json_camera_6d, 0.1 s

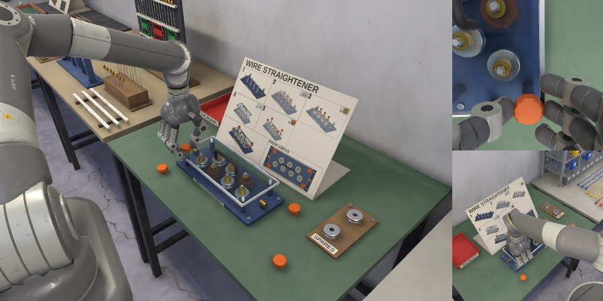R -124 -15 1089, 4 80 60, -83 36 -43, 27, tips 0 -25 175, 30 20 176, 0 25 178, -30 20 177. Base. Camera 725, -4 -80 -60
{"arm": {"position": [-0.124, -0.015, 1.089], "rotation": [0.557, 0.480, -0.678, -0.830, 0.357, -0.429], "gripper": 0.027, "thumb": [0.000, -0.025, 0.175], "index": [0.030, 0.020, 0.176], "middle": [0.000, 0.025, 0.178], "ring": [-0.030, 0.020, 0.177]}, "base": [0.000, 0.000, 0.000]}

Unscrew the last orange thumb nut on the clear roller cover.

{"arm": {"position": [-0.126, -0.015, 1.088], "rotation": [0.699, 0.406, -0.589, -0.714, 0.439, -0.545], "gripper": 0.012, "thumb": [0.000, -0.011, 0.170], "index": [0.030, 0.016, 0.175], "middle": [0.000, 0.015, 0.175], "ring": [-0.030, 0.015, 0.175]}, "base": [0.000, 0.000, 0.000]}
